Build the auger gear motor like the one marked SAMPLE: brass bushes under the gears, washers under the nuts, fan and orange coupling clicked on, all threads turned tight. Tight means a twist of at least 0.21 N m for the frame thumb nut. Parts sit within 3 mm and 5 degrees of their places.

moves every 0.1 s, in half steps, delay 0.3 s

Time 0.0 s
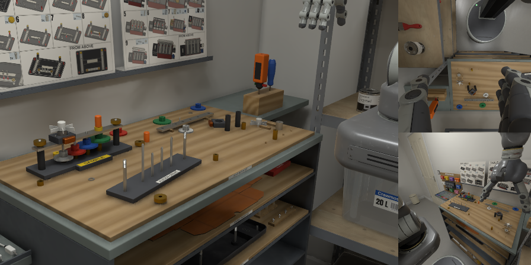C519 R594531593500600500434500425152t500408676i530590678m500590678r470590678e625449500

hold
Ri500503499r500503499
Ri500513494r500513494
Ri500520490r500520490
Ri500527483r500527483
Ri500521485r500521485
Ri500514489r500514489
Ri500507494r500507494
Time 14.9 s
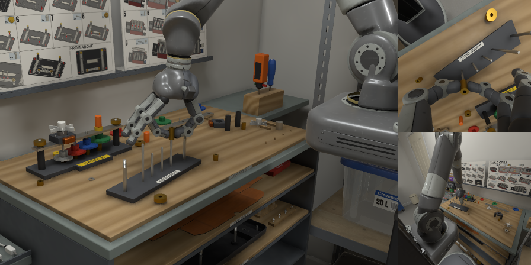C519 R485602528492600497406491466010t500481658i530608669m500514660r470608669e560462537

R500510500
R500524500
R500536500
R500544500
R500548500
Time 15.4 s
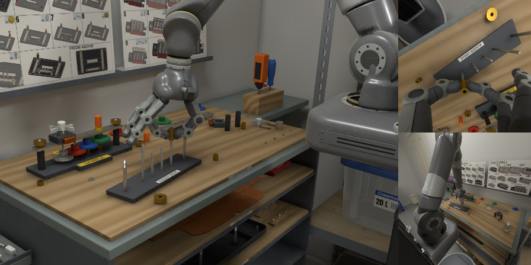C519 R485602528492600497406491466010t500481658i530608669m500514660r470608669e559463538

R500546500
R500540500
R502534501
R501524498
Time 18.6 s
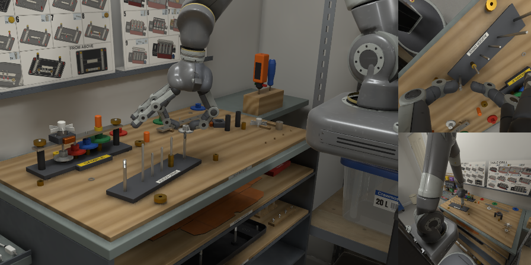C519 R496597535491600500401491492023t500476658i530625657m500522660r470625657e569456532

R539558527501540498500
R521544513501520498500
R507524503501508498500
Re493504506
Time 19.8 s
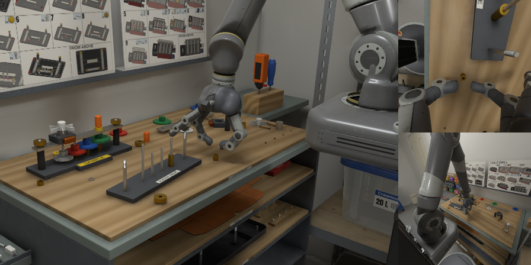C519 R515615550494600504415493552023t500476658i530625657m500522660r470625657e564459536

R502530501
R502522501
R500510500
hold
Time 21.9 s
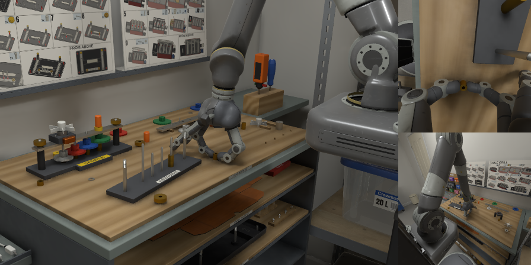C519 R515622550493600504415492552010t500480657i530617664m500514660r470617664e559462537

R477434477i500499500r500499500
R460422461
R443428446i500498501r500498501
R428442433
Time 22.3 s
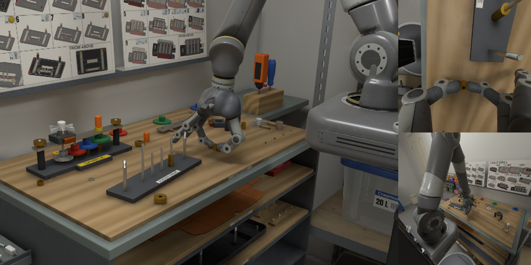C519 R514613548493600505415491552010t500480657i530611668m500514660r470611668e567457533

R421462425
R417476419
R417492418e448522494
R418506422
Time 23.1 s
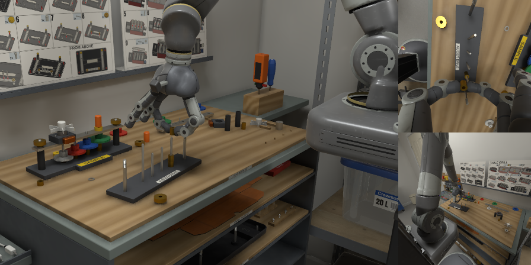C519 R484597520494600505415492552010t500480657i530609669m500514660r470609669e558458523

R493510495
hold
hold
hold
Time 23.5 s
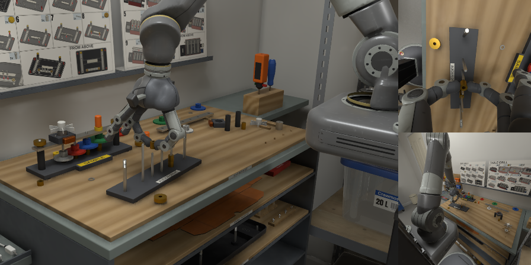C519 R475603511494600505415492552010t500480657i530609669m500514660r470609669e548464521

R499506502
R499512502
R499514502
R502512501501500498500
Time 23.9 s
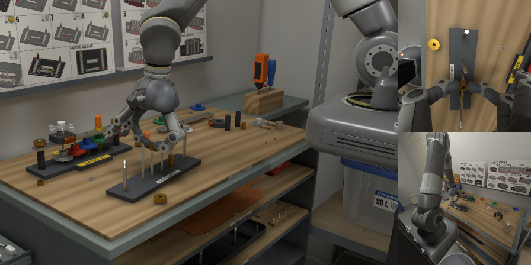C519 R475603511493600504415492552010t500480657i530609669m500514660r470609669e548464521

R502510501
R500510500
hold
hold
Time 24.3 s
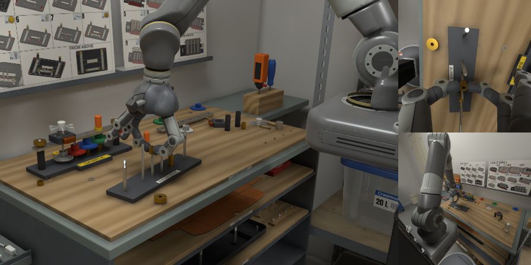C519 R475606511494600505415492552010t500480657i530609669m500514660r470609669e546465521

hold
hold
R502512501
R502524501
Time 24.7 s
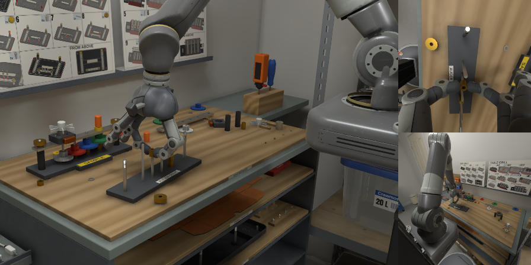C519 R475607511494600505415492552010t500480657i530609669m500514660r470609669e545466521

R500536500
R500544500
R500544500
R500536500
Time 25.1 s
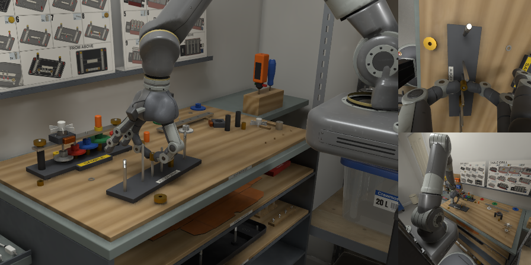C519 R475611511494600505415492552010t500480657i530609669m500514660r470609669e544467521

R500524500
R502514501
hold
R500500500
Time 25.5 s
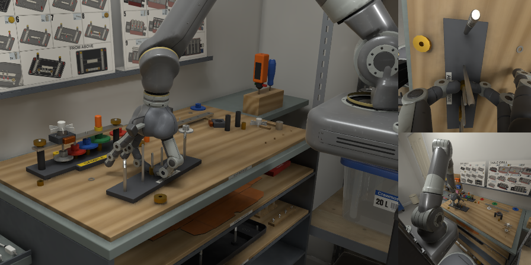C519 R475620511494600505415493552010t500480657i530609669m500514660r470609669e538472521

hold
hold
Rt500501500i500499501r500499501
Ri500499500m500499500r500499500
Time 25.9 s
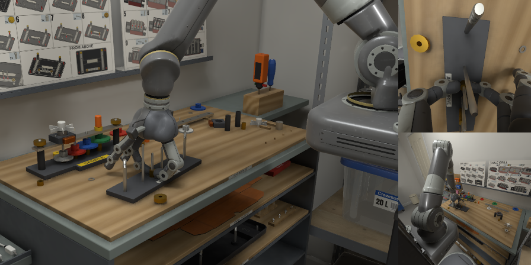C519 R475621511494600505415492552010t500480657i530609669m500514660r470609669e537473521

Rt500499500i500500499m500501500r500500499
Rt500498500i500501499m500502500r500501499
Rt500496500m500503500
Rt500495500m500504500
Rt500494500i500507495m500506500r500507495
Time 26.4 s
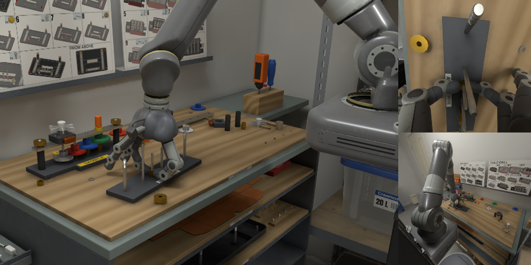C519 R475621511494600505415492552012t500480657i530608669m500515660r470608669e537473521

Ri500510493r500510493
Rt500496501i500511492r500511492
Ri500508494r500508494
Ri500506496r500506496
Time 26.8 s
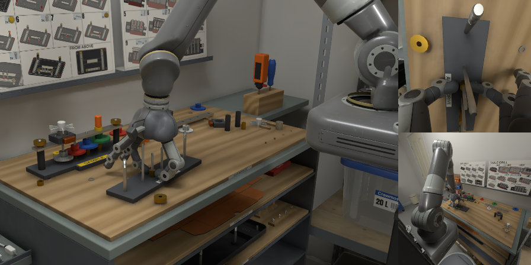C519 R475621511494600505415492552022t500475657i530613666m500520660r470613666e537473521

R500490500
R502476501
R502458501t500502501
R500446500t500503500i500501499r500501499
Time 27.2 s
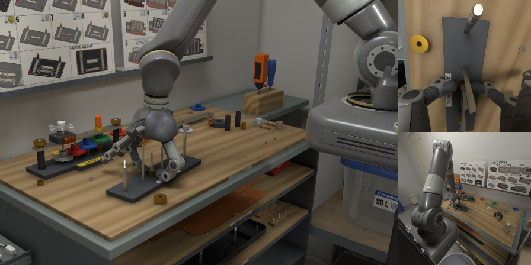C519 R475620511494600505415492552026t500472658i530624657m500522660r470624657e538472521

R498440499
R494438500500498500500t500502500
R471432497498490499500i500502498r500502498
R446432490499482497500t500501500
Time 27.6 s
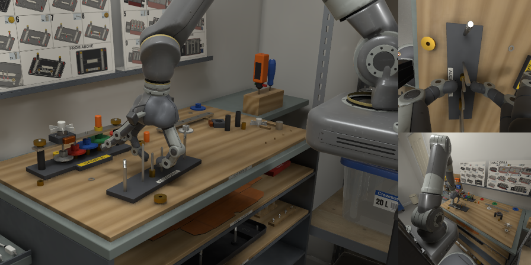C519 R475610511494600505415492552024t500474658i530623658m500522660r470623658e542468521

R414450488499476497500
R392476483499472497500
R384498482499472497500
R384510482499472497500e421578508
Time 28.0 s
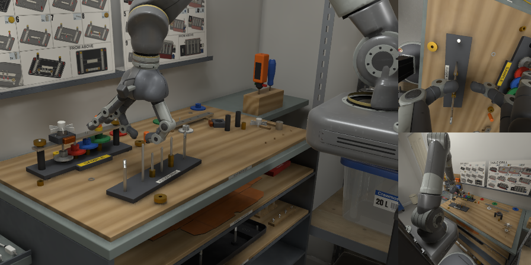C519 R466596510494600504410493543023t500475658i530623659m500522660r470623659e547464521

R387522481498476499500
R388530483499482502500
R397536483499488502500
R409540485499492502500i500503497
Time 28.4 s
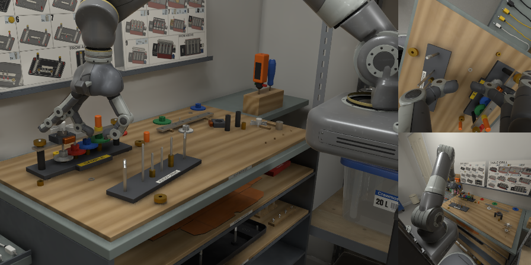C519 R438596505496600501402496521023t500475658i530623659m500522660r470623659e527483523

R420546488501496503500
R428550489r500503497
R449546492
R474536495
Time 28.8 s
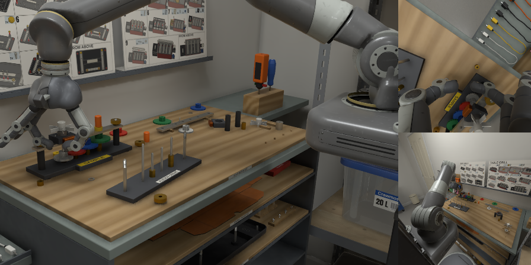C519 R417605502497600500401497514023t500475658i530623659m500522660r470623659e513506516

R489520500
hold
hold
hold
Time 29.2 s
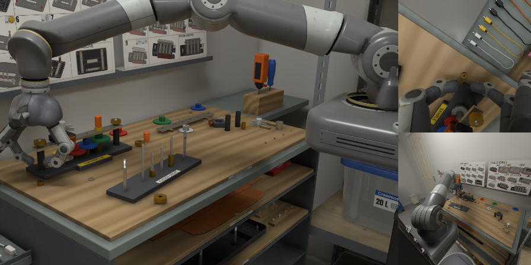C519 R410613501496600500401496514023t500475658i530622659m500522660r470622659e508519512

R500502500
R500512500
R500524500
R501534503
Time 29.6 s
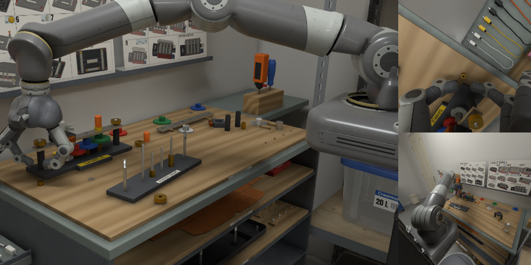C519 R410613501496600500401496515023t500475658i530622659m500522660r470622659e508519512

R501536503
R499530502
R500522500
R502512501
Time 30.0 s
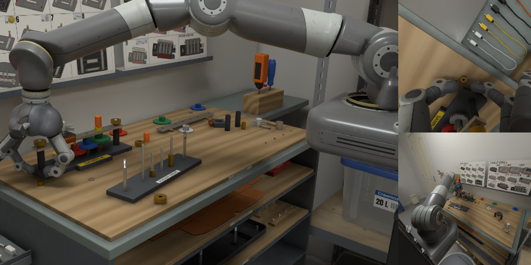C519 R410619501496600500401496515023t500475658i530622659m500522660r470622659e507522512

hold
hold
R500500500
Rt500504500i500502498m500495500r500502498
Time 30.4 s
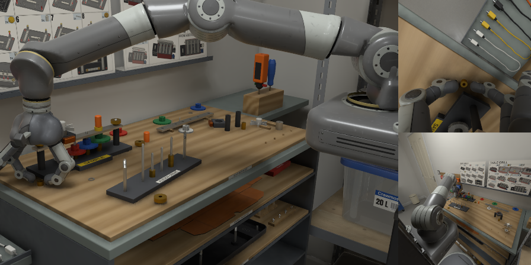C519 R410623501496600500401496515023t500475658i530622659m500522660r470622659e507524512

Rt500505500
Rt500505500m500495500
Rt500504500m500495500
Rt500503500m500495500
Rt500504500m500495500
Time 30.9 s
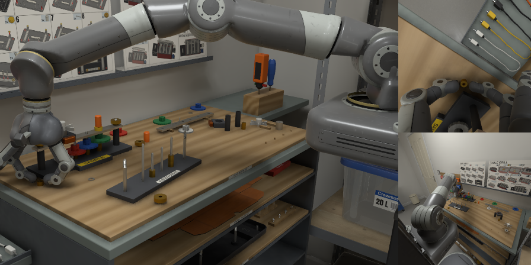C519 R410623501496600500401496515017t500478658i530622660m500518660r470622660e507524512

Rt500504500m500495500
Rt500500499m500498499
Rt500502498i500501499m500495497r500501499
Ri500499501r500499501
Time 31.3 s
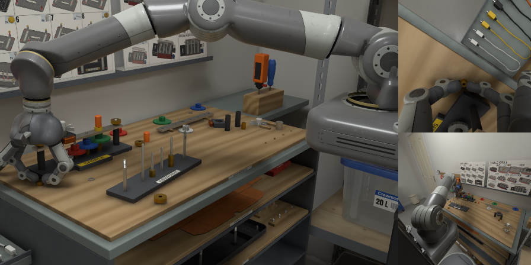C519 R410623501496600500401496515008t500482659i530621660m500513661r470621660e507524512

R500500500t500504498i500498502m500494497r500498502
R500492500i500497502r500497502
R500486500i500496503m500493497r500496503
R500480500t500505497i500495504m500492496r500495504
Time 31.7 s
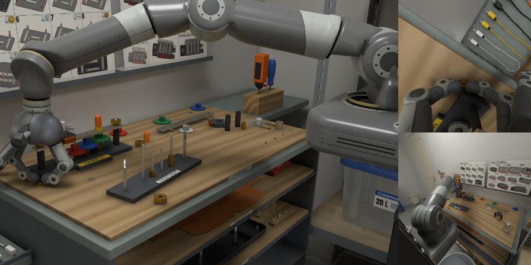C519 R410623501496600500401496515006t500482658i530620661m500512660r470620661e507524512

R502476501t500506497i500492506m500491496r500492506
R508464501
R519452501t500507496i500496503m500490494r500496503
R543440501500502500500i500497502r500497502
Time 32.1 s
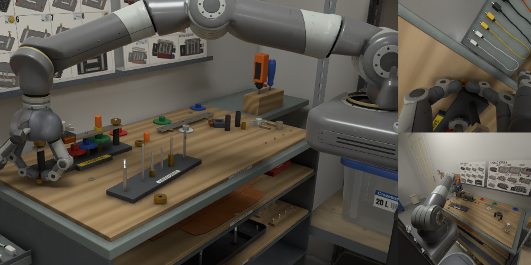C519 R410619501495600500401495515006t500482658i530615665m500512660r470615665e507522512

R566436502500504500500e544394534
R585438505500504500500
R596444504501504498500i500498501r500498501
R603450502499506497500
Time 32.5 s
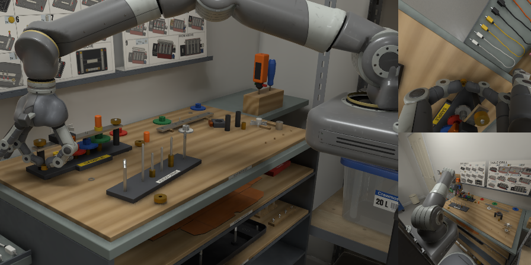C519 R416608501495600501401495516006t500482658i530609670m500512660r470609670e514504517

R611458503499506497500i500497501r500498501
R615464505499504497500i500497502r500497502
R616470503499504497500i500496502r500496502
R607482504499506497500i500495502
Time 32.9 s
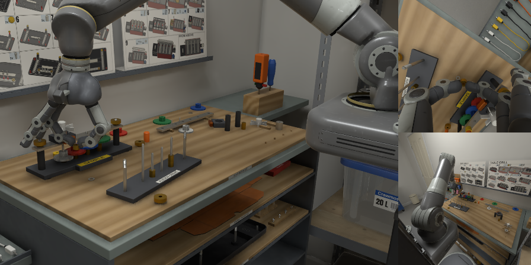C519 R435598502494600501402494519006t500482658i530606671m500512660r470606671e525485521

R592492504i500498501
R566502502499504497500i500497502r500497501
R537510500i500496502
R515510500i500498501r500497501
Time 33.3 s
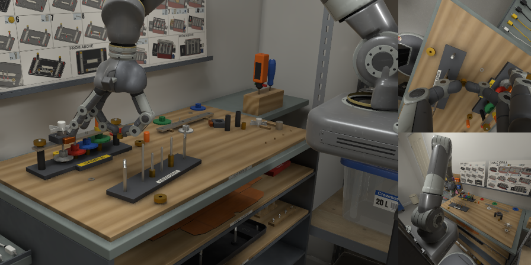C519 R462591503494600501403494523006t500482658i530600674m500512660r470602674e547465522

R504506500r500496502
R502502501501500498500i500499500r500496502
R500500500
hold
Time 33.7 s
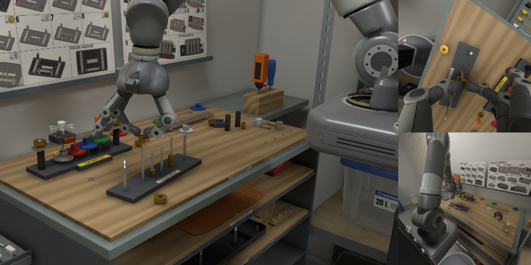C519 R470593503495600501403495524006t500482658i530598676m500512660r470598675e549463521

R500502500501500498500i500498501
R500506500502500494500
R500508500503500493500
R500508500504500495500
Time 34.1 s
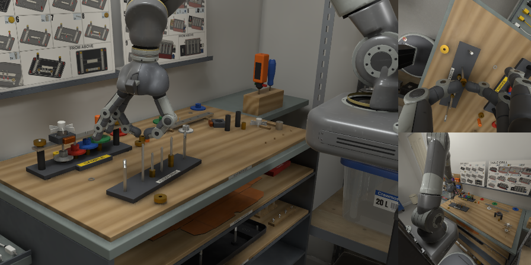C519 R470593503496600501403495524006t500482658i530596676m500512660r470595676e549463521

R500510500503500497500
R502510501
R499510502
R500508500
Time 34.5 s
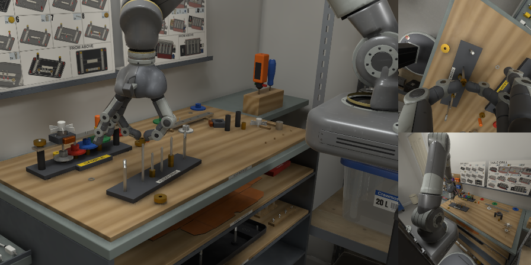C519 R470595503500600503403499524006t500482658i530595677m500512660r470595676e546465521

R500506500
hold
hold
hold
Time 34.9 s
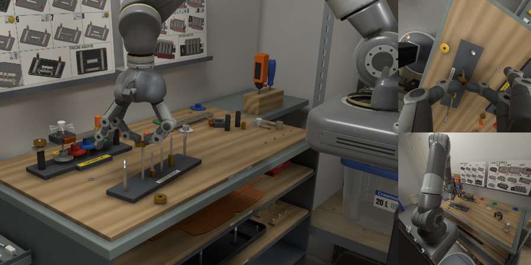C519 R470597503500600504403499524006t500482658i530595677m500512660r470595676e544466521

R500512500e494506510
R500528500e485512511
R502544501
R500552500
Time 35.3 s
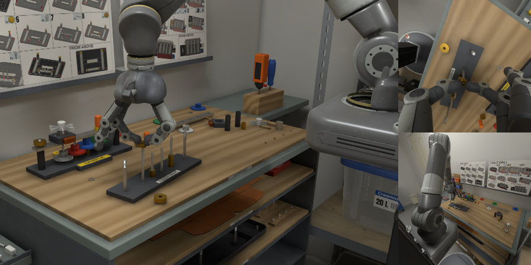C519 R470597503500600504403499524006t500482658i530595677m500512660r470595676e544467521

R500554500
R500552500
R502550501
R502544501
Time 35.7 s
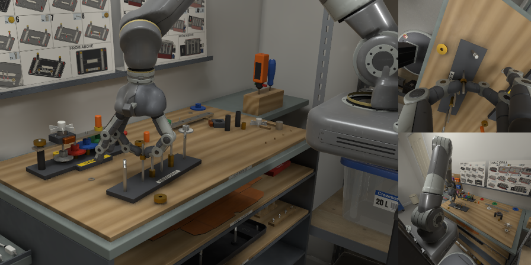C519 R470608503501600504403500525006t500482658i530595677m500512660r470595676e538472522

R500528500
R500516500
hold
hold
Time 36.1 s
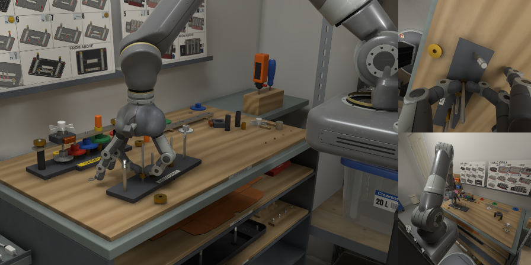C519 R470618503501600504403500525006t500482658i530595677m500512660r470595676e533477522

Rt500505497m500492496
Rt500502499m500497499
Rt500499500m500501500
Rt500498500m500502500
